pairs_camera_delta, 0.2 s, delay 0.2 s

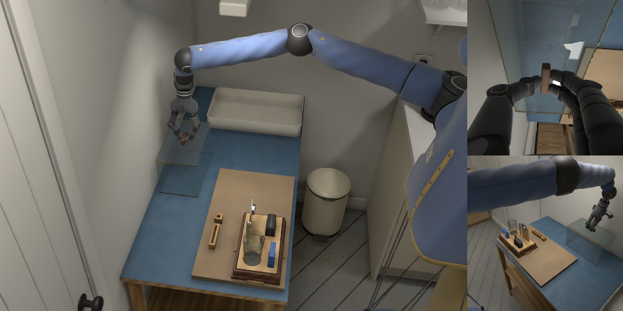R -205 -82 2002, -4 87 49, 99 11 -10, 11, tips 0 -17 176, 15 16 178, -15 16 178. Base. Camera 1463, 2 -75 -66

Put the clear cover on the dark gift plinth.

position x=+0 y=-6 z=-3 rotation rx=+0.0 ry=+0.0 rz=+0.1 grip=-11 thumb thumb_x=+0 thumb_y=+18 thumb_z=-8 index index_x=+0 index_y=-15 index_z=-6 middle middle_x=+0 middle_y=-15 middle_z=-6 | base forward=+0 left=+0 turn_left=+0.0
